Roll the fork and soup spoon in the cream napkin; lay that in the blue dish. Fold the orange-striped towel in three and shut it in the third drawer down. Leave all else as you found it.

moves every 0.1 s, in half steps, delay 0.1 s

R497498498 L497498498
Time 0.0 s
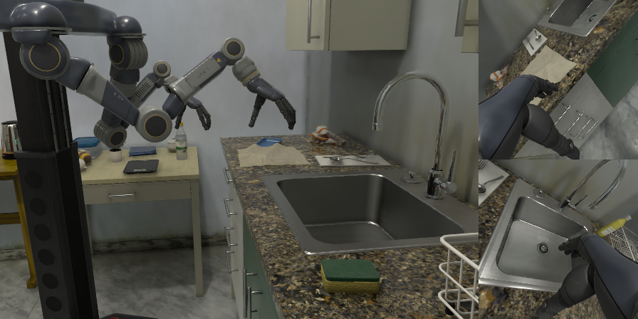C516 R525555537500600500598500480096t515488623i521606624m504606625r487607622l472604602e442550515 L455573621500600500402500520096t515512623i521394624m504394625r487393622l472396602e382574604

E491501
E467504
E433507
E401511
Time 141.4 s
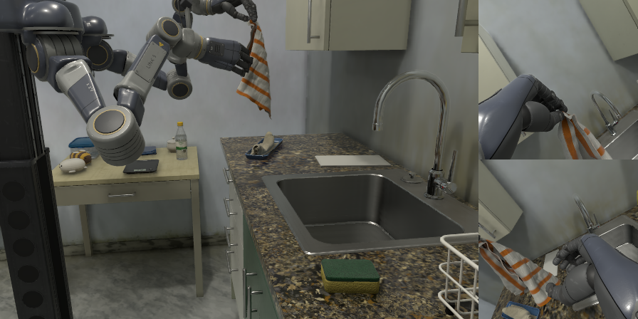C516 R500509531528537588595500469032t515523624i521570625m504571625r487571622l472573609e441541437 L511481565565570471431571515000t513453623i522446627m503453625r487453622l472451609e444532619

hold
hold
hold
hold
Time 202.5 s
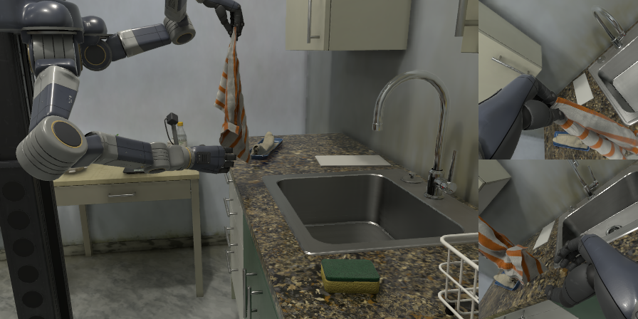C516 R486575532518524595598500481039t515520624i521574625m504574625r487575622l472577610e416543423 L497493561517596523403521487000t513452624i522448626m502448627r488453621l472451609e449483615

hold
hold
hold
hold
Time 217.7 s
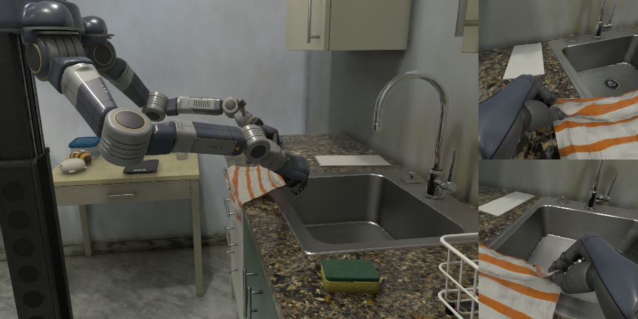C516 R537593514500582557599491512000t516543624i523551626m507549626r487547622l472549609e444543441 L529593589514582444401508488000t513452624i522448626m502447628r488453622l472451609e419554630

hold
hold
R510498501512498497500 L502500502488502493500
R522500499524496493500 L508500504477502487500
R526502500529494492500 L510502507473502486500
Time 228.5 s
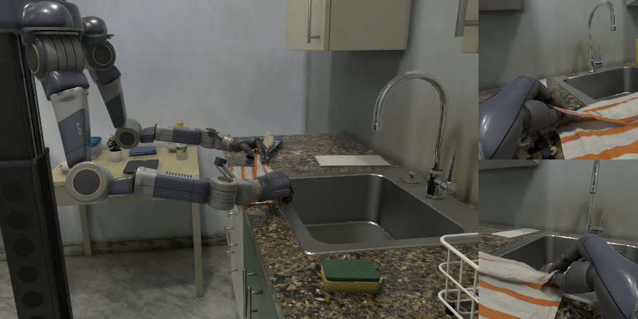C516 R529599512530563572584447511000t516542624i522550626m508550626r487547622l472549609e416573461 L521599589552565445419557490000t512452624i522448626m502447627r488453622l472451609e397576607

hold
hold
hold
hold
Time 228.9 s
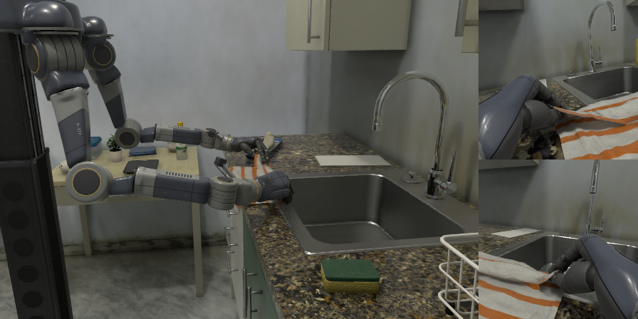C516 R529599512530563572584448511000t515542624i522550626m508550626r487547622l472549609e416573461 L521599589552565445419557490000t512452624i522448626m502447627r488453622l472451609e397576607

hold
hold
hold
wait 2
R506498500 L500498500
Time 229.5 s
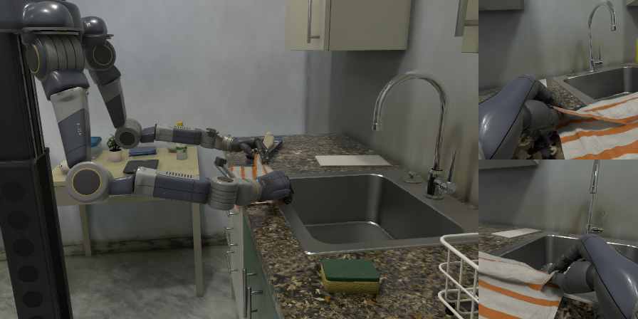C516 R529599512530563572584448510000t515542624i522550626m508550626r487547622l472549609e416573461 L521599589552565445419557490000t512452624i522448626m502447627r488453622l472451609e397576607

R514498501t504531484i496480490 L504498500t507467483
R510496501t503521490i498488495m497495496r500505500l499505501 L504496500t506479490i498514494m502508495r499495501l499495501
R502494502t501501498i499505500m497506499r500510500l499511501 Lt504503498i499497499m502495497r500490500l499487501
R498494500t500486500i499515500m498514499r500522502l500517500 L498494500t503516500i499487500m501486499r499479502l500481501
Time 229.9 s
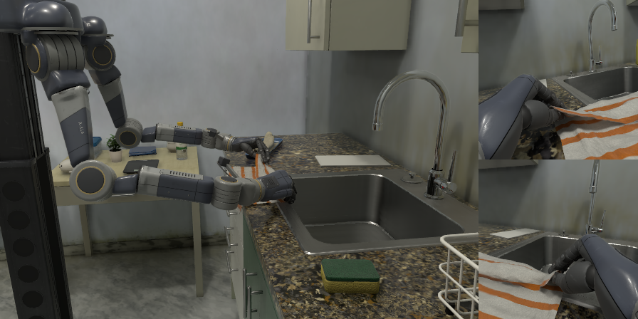C516 R531599512530563572584448511000t515542624i523550626m506551626r487550622l471552610e419572460 L522599589552565445419557490000t513452624i523448626m503446627r487450622l471448609e398575608

R496494500t501483501i498517501m499513500r500515500 L496492500t503523501i499484500m501486500r500485500l501486500
R496494500t500483501i498514499m499513500l501506499 Lt503524501i498485499m501490499r500490499
R498494500t500493500i499506499m499506500r500502499l501505499 L498496500t500511500i499494499m500497499l501497499
R498494500t500499500i500501499 L498496502t499502500i500499500m500500499
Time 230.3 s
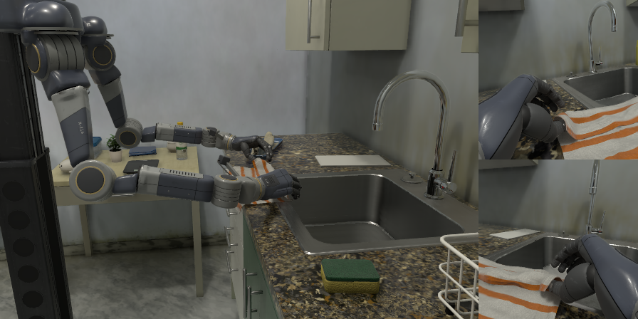C516 R531598512530563571584447511026t515526624i521568625m504567625r487567622l472566609e419572460 L522598589552565445419557490029t516475624i521431625m504432625r487433622l472432610e398575608

R498494498 L498494504i501502500
R499492478 L495490524m500501500
R503488456e505490480 L491486544t500499500i500501500
R501484446500500498500e503488476 L489484551
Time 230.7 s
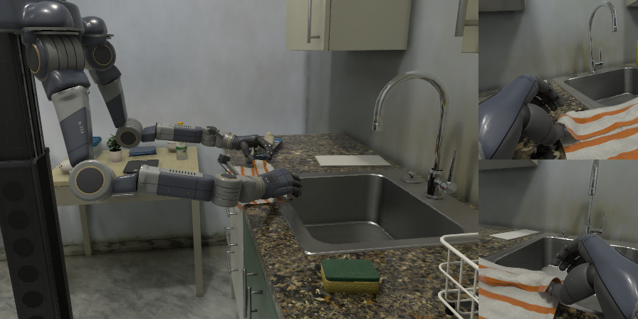C516 R532596509530563572584447510027t515526624i521568625m504568625r487568622l473570609e419571458 L522597593553565445419557490027t515475624i521432625m504432625r487432621l473430609e398575609

R495482452496502496500t500495500i500505500m500505500r500505500l500505500 L483484545502498500500t500505500i500495500m500495500r500495500l500494500
R486482467489508491500t500491500i500509500m500509500r500509500l500509500 L478482531510492497500t500508500i500491500m500491500r500491500l500491500
R475478480481514487500 L471478514518488493500
R469474488477518483500m500504500 L466474504523484491500t500504500
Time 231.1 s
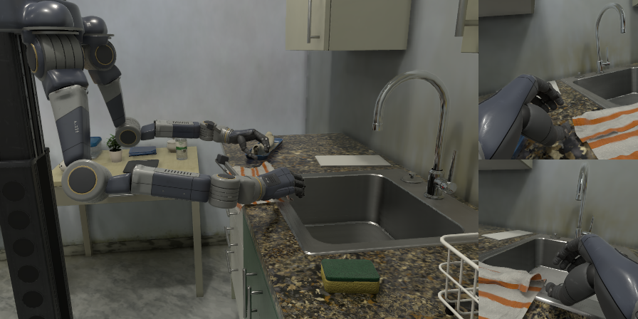C516 R530593500536566566582444510039t515520624i521574625m504574625r487574622l472577609e412572457 L518593601556567450420559490039t515480624i521426625m504426625r487425622l472423609e393576608

R466472492475520480500 L466472502521484491500
R466472492475520480500 L466474500520484493500
R468474492477518483500 L470478500520484493500
R480484497487510489500 L482486501512490495500
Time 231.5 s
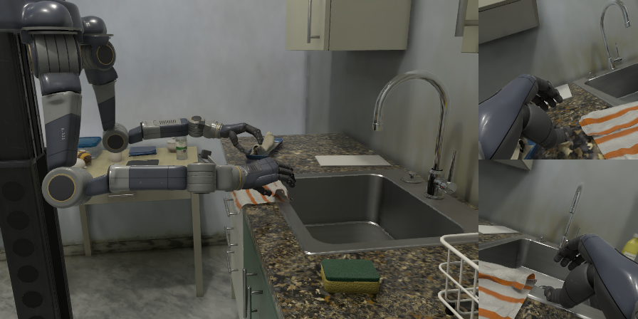C516 R524587496555570547575435510044t515517624i521577625m504576625r487577622l473579609e399577466 L511588603565570469425565490044t515482624i521424625m504424625r487423621l473422609e384579598

hold
hold
hold
R498500500500500500500
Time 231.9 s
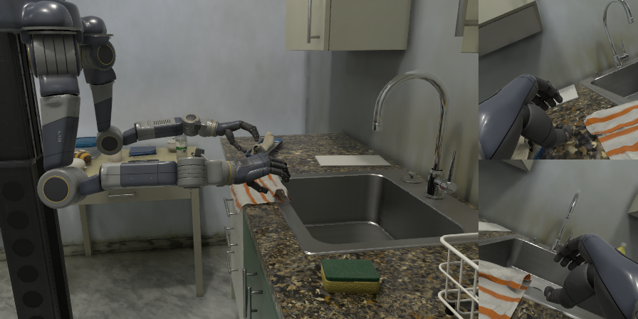C516 R523586496558570543573433510044t515517624i521577625m504576625r487577622l473579609e398578468 L510587603567570473426567490044t515482624i521424625m504424625r487423621l473422609e383579597

L496498500
L494496500
hold
R498498500
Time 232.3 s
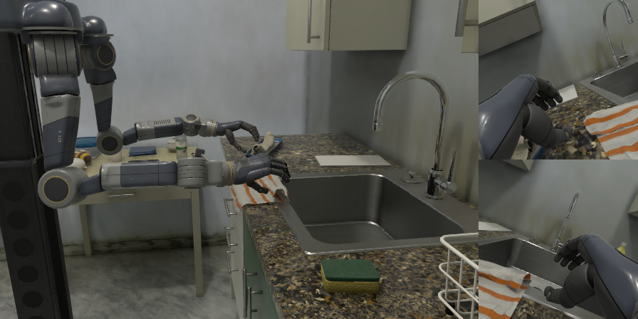C516 R523586496558570542573433510044t515517624i521577625m504576625r487577622l473579609e398578468 L510587603566570473426567491044t515482624i521424625m504424625r487423621l473422609e383579596

hold
hold
R468504506498504496500t500498500i500502500m500502500r500502500l500502500 L471502486504498496500t500502500i500498500m500498500r500498500l500498500
R437508512497506492500 L442506472506494492500
R427502516495506490500 L428506467507492490500l500498500
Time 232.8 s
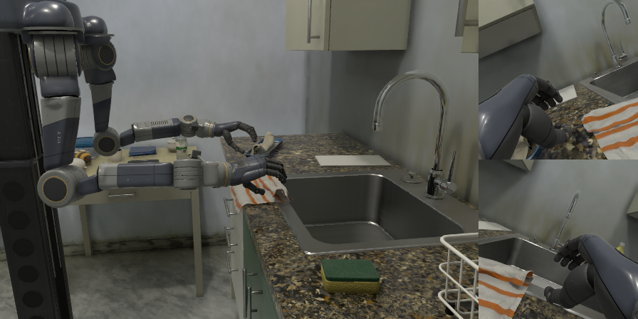C516 R517588497561568540572431509047t515516624i521578625m504578625r487578622l472580609e391580481 L504587600569569476428569491047t515484624i521422625m504422625r487422621l472420609e378580588

R421502517495508488500e455476674 L424508465509494491500
R413512521495508488500e449458651 L420512461509494491500e447470383
R416528523493508490500 L426522457509492489500e453460387
R428540524493508490500 L439536456511492489500e464458408
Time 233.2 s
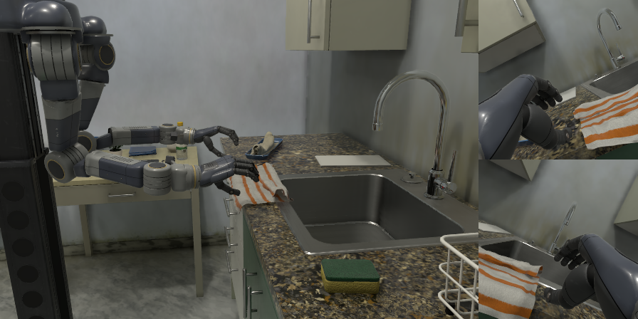C516 R500590501569564533566425508048t515515624i521578625m504578625r487579622l472581609e381572515 L488590592575564485434575491047t515484624i521422625m504422625r487421621l472419609e366574563

R454550525495506490500 L464548462509494491500e484470439
R482556525497504492500 L492556473506496492500
R501560522498504494500 L507558478504496492500
R507558522498504494500 L513558481504496494500
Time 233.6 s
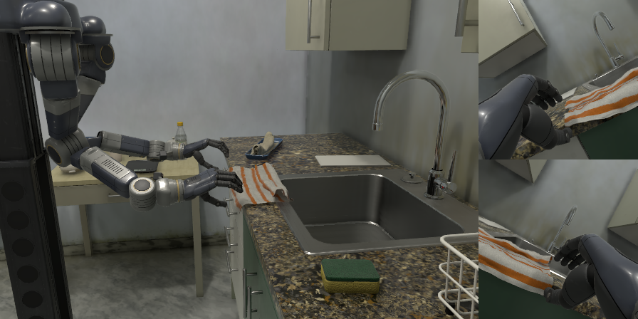C516 R495601506575560529560421507048t515515624i521578625m504578625r487579622l472581609e379567523 L484601586580559491440580492047t515484624i521422625m504422625r487421621l472419609e366569554

R517544517498502494500 L521544485504498496500
R529526514 L530526494
R536512508 L538512500
R540502506t500502500i500499500m500499500r500498500l500497500 L540502504t500498500i500502500m500501500r500502500l500502500
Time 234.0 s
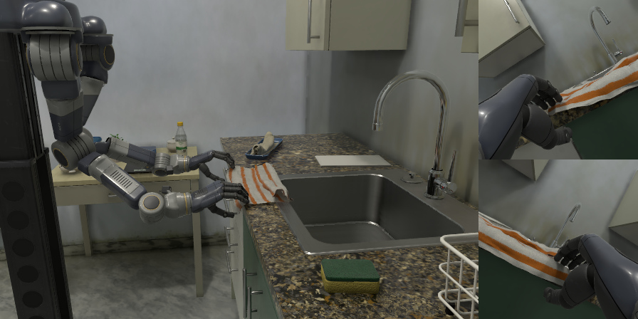C516 R501608509577558528558419507048t515515624i521578625m504578625r487579622l472581609e384570520 L491608584581558493441581493047t515484624i521422625m504422625r487421621l472419609e372572557

R528496504t500505500i500495500m500495500r500495500l500494500 L526496504t500495500i500505500m500505500r500505500l500506500
R508490500t500505500r500495500l500494500 L508490502
R494486500t500504500i500496500m500495500r500494500l500494500 L496486500500498498500t500496500i500505500m500505500r500505500l500506500
R492486500t500499500i500496500m500495500r500494500l500494500 L492486500t500501500i500505500m500505500r500505500l500505500
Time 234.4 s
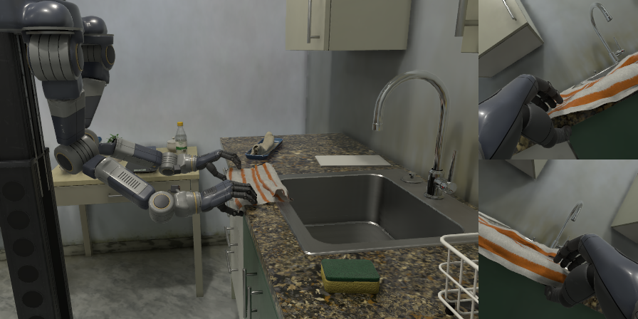C516 R504607510577558527559419507038t515520624i521574625m504573625r487573622l472574609e385571518 L495607585581558493442581493038t515480624i521427625m504427625r487426622l472426609e373573559

R494488500i500496500m500495500r500494500l500494500 L494488498i500505500m500505500r500505500l500505500
R496488500i500496500m500495500r500494500l500495500 L496488500i500505500m500505500r500505500l500505500
R496488500i500496500m500495500r500494500l500495500 L496488500i500505500m500505500r500505500l500505500
R494488500i500496500m500495500r500494500l500495500 L494488500i500505500m500505500r500505500l500505500
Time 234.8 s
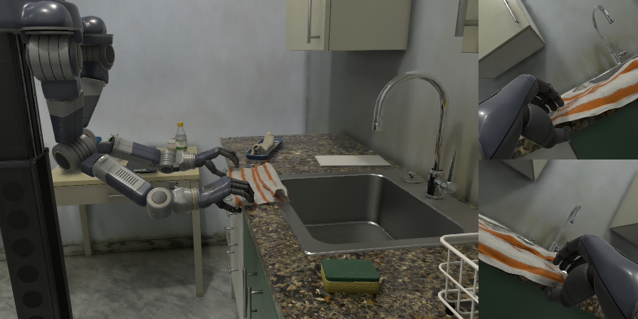C516 R504604510577558528559419507035t515518624i521569625m504567625r487565622l472567609e384570519 L494604584581558494442581492034t515482624i521434625m504433625r487433622l472432609e372573557

R494488498i500496500m500495500r500494500l500495500 L494488500i500505500m500505500r500505500l500505500
R496492500i500496500m500495500r500494500l500495500 Li500505500m500505500r500505500l500505500
R496496500i500496500m500495500r500494500l500495500 L496496498i500505500m500505500r500505500l500505500
R496500500i500496500m500495500r500494500l500495500 L496500498i500505500m500505500r500505500l500505500
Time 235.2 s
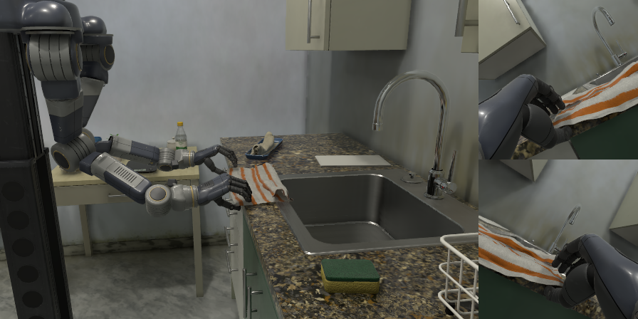C516 R503603510577558527559419507029t515518624i521563625m504560625r487557622l472560609e383570519 L493603584581558494442581492027t515482624i521440625m504440625r487439622l472439609e371572557

Ri500496500m500495500r500494499l500495500 Li500505500m500505500r500505500l500505500
R496500500i500496500m500495500r500494499l500495500 L496500500i500505500m500505500r500505500l501505500
R496500500i500496500m500495500r500494500l501495500 L496500500i500505500m500505500r500505500l501505500
R496502500i500496500m500495500l501495500 L496502500i500506500m500505500r500505500l500505500
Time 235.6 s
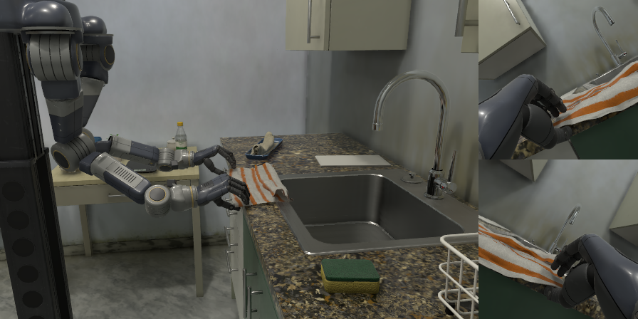C516 R502603510577558527558419507023t515518624i521558625m504554625r487550622l472554609e383570520 L493603584581558494442581492021t515482624i521446626m504446625r487446622l473445609e371572557

R496502500i500496500m500495500l500495500 L496502500t501494500i500502500m500501500l500502500
R496500500i500496500m500495500l500497500 L496502500t501484498i499506498m500503499
R496500500i500495500m500495500 Lt500491500i500503499m500503500r500502500l500501500
Ri500495500 Lt500493500i500501500m500505500r500504500l500504500
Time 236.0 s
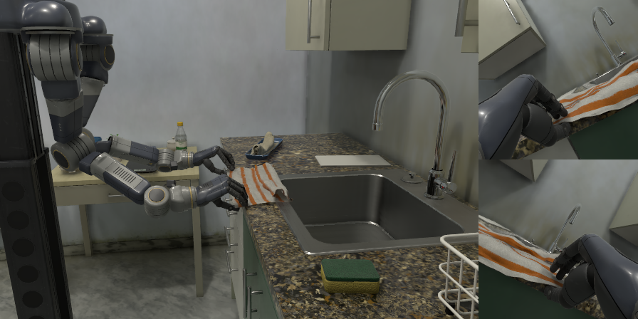C516 R502604510577558527558419507018t515518624i521553625m504549626r487548622l472549609e383570520 L493604584581558494442581492003t515471623i520455624m504450625r487449622l472447609e371572556

Ri500495499m500498499 Lt500495501
Ri500495499 Lt500494501
R502496500499500510500t500516498i499496498m501496497 L500494498497502510500t500494500
R506488500499498522500t502529494i499491496m501492496 L506488498497504522500t500492500
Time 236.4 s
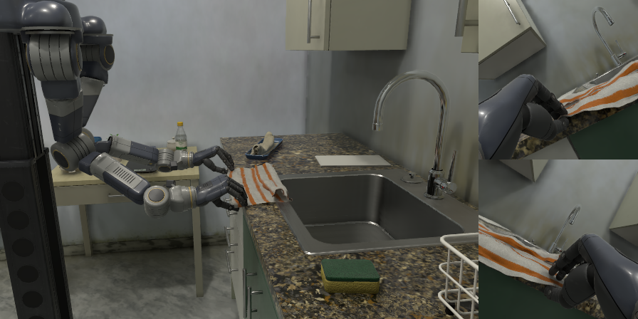C516 R502603510575560527561421508011t515521624i521547624m504548625r487548622l472549609e383570519 L493604584580560493439579492000t515467625i521452625m504452626r487453622l472451609e370572558

R508484502499498524500t503537488i498486493m501490495 L508484500496504526500t500492499
R506482500499500520500t503528489i498487494 L506482502495500522500t500493499i500501500
R506484500499500518500t503527489i498485493 L506482502495500518500t501487496i500505498m500503498
R508484500499498520500i497484492 L508482500495502518500t501487495i499507497m500504498
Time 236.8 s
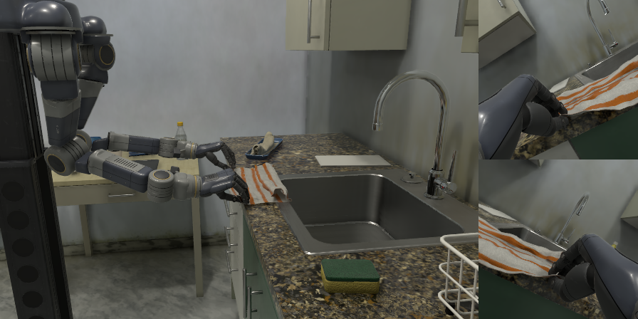C516 R504601510564572527573432509000t516535623i521546624m505544624r487548622l472549609e381572515 L494601584568572489427568491000t515465626i521451625m504452626r487453622l472451609e367575568

R508484500499498522500t503528488i497483491 L508482498495502520500t501485495i499507497
R506486498501500520500 L506488502497500520500t501484495
R502492498501500512500 L502496504497498514500t502482494i499507497m501504498
R498496500500500504500t503528487 Lt502481494
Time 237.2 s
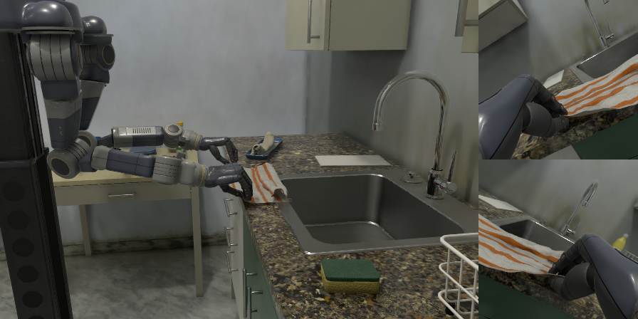C516 R505599510553580528581443510000t516536623i521547624m505544624r487548622l472549609e384573514 L496599584558580487419558490000t515466625i521453625m504454625r487453622l472451609e371576567

R496498500 L496500498500500500500t502480493i499508497
Lt502479493i500509497
hold
hold
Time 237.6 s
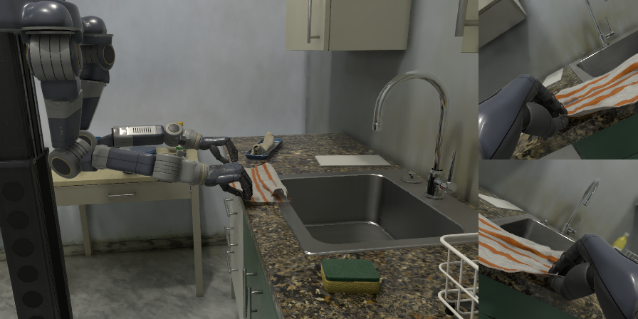C516 R505598510553580527581443510000t516536623i522547625m505544624r487548622l472549609e384573514 L495599584558580487419557490000t514464625i522452625m504453625r487453622l472451609e371576567

hold
R500500500 L500500500
hold
hold
R500496498502498500500 L500498502498502500500
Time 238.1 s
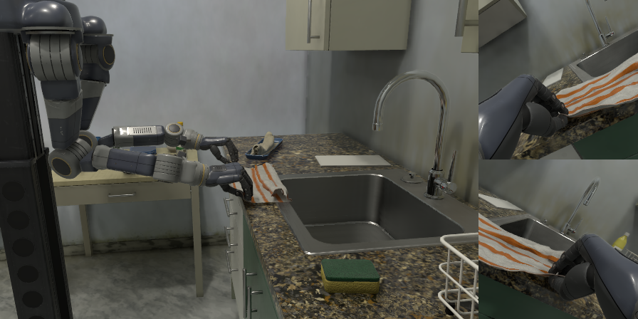C516 R505599510553580527581443510000t516536623i522547625m505544624r487548622l472549609e384573514 L496599584558580487419557490000t514463625i523452625m504453625r487453622l472451609e371576567

R508488497508488500500 L508490504492512500500
R518478497514476499500e528536406 L516480507486524497500
R520478497518470501500e529538352 L520476507482530497500
R520480495518470503500e533522318 L520474507482530497500
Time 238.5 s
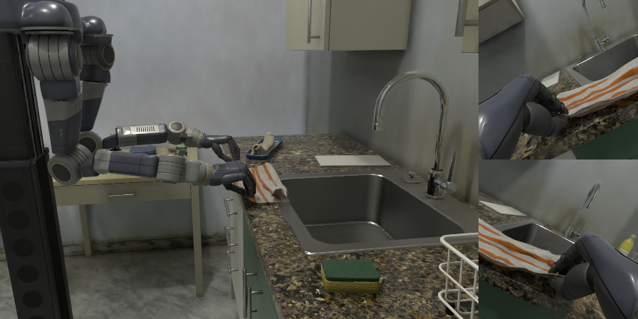C516 R508595510549578539580442516000t516536623i521547624m505544624r487548622l472549609e389579494 L498596585557578474419558495000t514463625i523452625m504453625r487453622l472451609e375579581

R524482495518472505500e550498311 L526474508482526501500
R534476498515474509500e572476334 L532476508482526505500
R544478499513476515500e592460369 L541480511483524511500
R552478505513478519500e604452406 L549480511483522515500
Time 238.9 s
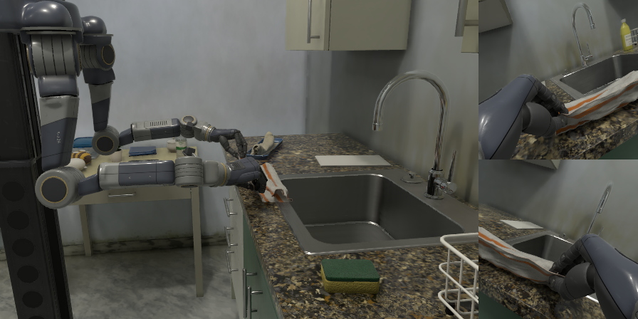C516 R514591510534575557579445526000t516536623i521547624m505544624r487548622l472549609e404575459 L504591586547574453417556505000t514463625i523452625m504453625r487453622l472451609e385577607

R538482504509486515500 L538484508489516511500t503480493m500505497
R514490501 L514490505496506504500t503477491i497511495m501506497
R496496498
Lt503483493i497509496m501506497
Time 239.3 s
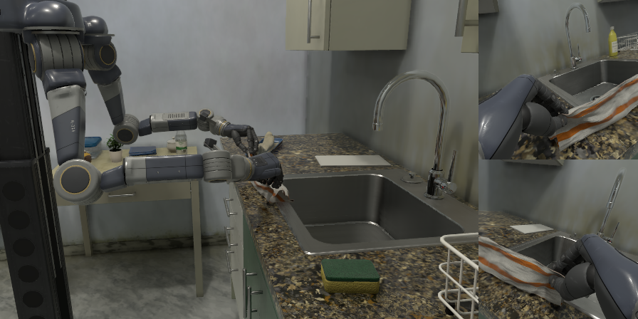C516 R520589511522574564581450530000t516537623i521547624m504544624r487548622l472549609e413570452 L511589587537574444414550509000t513462625i522452625m504452626r487453622l472451609e393573616

Lt503483494
R500500500
L502502502
R502500500
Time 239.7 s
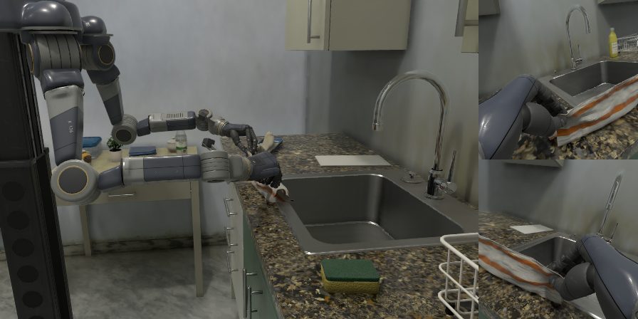C516 R520589511522574564581450530000t516537623i521547624m504544624r487548622l472549609e413570452 L510589587538574444414550509000t513462625i520451625m504452626r487453622l472451609e393573616

hold
hold
hold
hold
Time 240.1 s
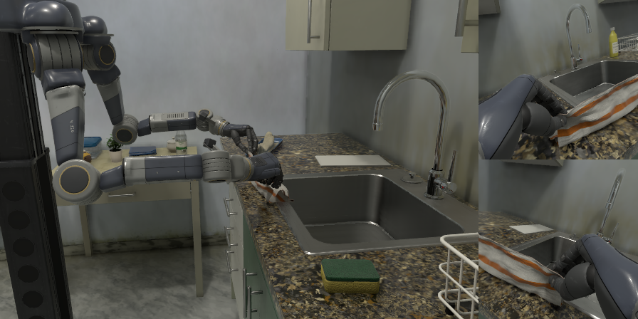C516 R520589511522574563581450530000t516537623i521547624m504544624r487548622l472549609e413570453 L510589587538574444414550509000t513462625i520451625m504452626r487453622l472451609e393574616

R508500502491504511500 L510502501505496514500
R520500505482508525500 L522504499510492529500
R526500506478508529500 L528502500514490533500t504481493i500511496
R526502506478510529500 L528502500514490535500t503483494i500510496m500506497
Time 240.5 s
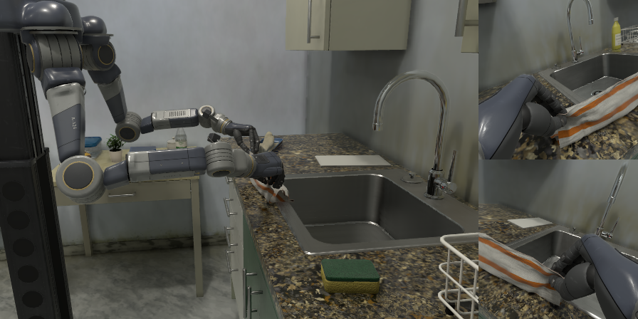C516 R523589512515581556588463530000t516537623i522547624m504544624r487548622l472549609e422564447 L513590587529581449408538508000t513462625i520451625m504452626r487453622l472451609e400569622

R524502505478510529500 L528502502512490535500
R522502505480510529500 L526502502512488533500
R522504505480512529500 L524504501514488533500
R520506505478510529500 L524506501514490533500
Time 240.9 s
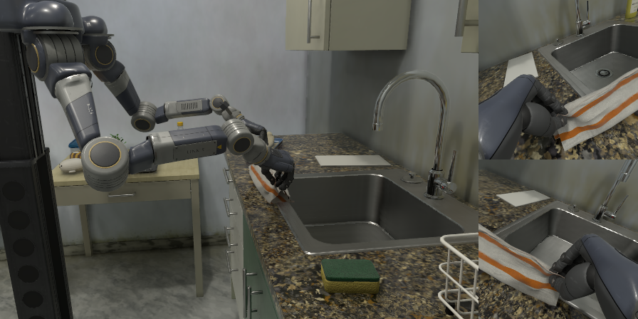C516 R528591512500591542595488528000t516537623i522547625m504544624r487548622l472549609e437554446 L519591588510591460401512502000t514462625i522453625m504452626r487453622l472451609e414560627

R522508505478510529500 L524510501512490533500
R522510505480510529500 L524514499512492533500
R522512505480508531500 L524516499512492535500
R522514505480506531500 L524516499512492535500t503481493i498509496
